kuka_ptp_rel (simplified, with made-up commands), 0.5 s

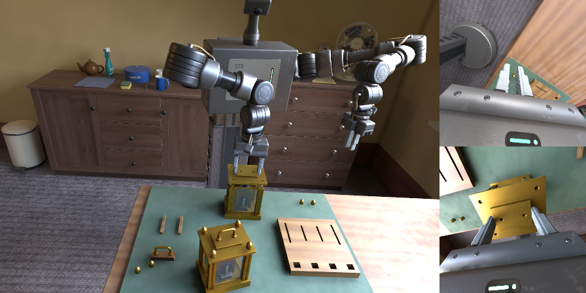R joints 107 12 -109 118 -69 8 26, 431 -90 193, 0 0 -100, -21 -98 0, 72. L joints 124 54 -121 137 -74 11 89, 380 340 238, 0 0 -100, 99 17 0, 14. Torso joints 751. Base. Camera 1220 -406 765, -84 22 -50, 22 97 7

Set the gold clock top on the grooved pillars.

R: PTP_REL {A1 -1.45, A2 -0.18, A3 -0.71, A4 -0.36, A5 0.29, A6 -1.60, A7 -0.31}
R: GRIP(61.7)
L: PTP_REL {A1 -0.01, A2 -0.06, A3 0.01, A4 0.00, A5 0.01, A6 0.01, A7 0.06}
